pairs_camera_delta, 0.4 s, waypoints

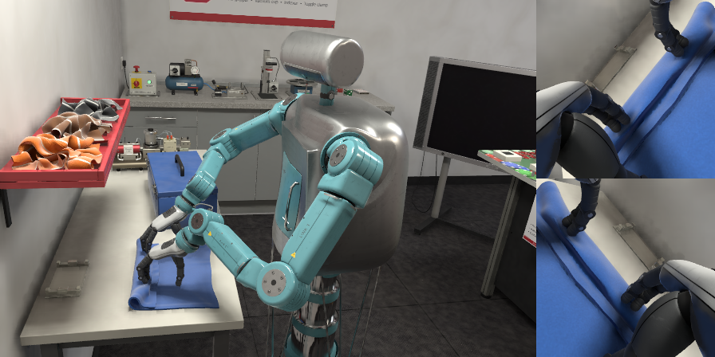R -312 213 1384, -13 93 34, -90 4 -44, 71, tips 15 4 124, 21 90 126, 4 90 125. L -283 271 1247, -14 92 37, 99 15 0, 71, tips 15 -4 124, 21 -90 126, 4 -90 125. Base. Camera 768, 6 -93 -37

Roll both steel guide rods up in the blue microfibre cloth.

R: position x=+5 y=+5 z=+3 rotation rx=+0.4 ry=+0.4 rz=-0.9 grip=-1 thumb thumb_x=+0 thumb_y=+0 thumb_z=+0 index index_x=+0 index_y=+0 index_z=+0 middle middle_x=+0 middle_y=+0 middle_z=+0 | L: position x=+5 y=+5 z=+3 rotation rx=+0.1 ry=+0.1 rz=-0.1 grip=-1 thumb thumb_x=+0 thumb_y=+0 thumb_z=+0 index index_x=+0 index_y=+0 index_z=+0 middle middle_x=+0 middle_y=+0 middle_z=+0 | base forward=+1 left=+0 turn_left=+0.0
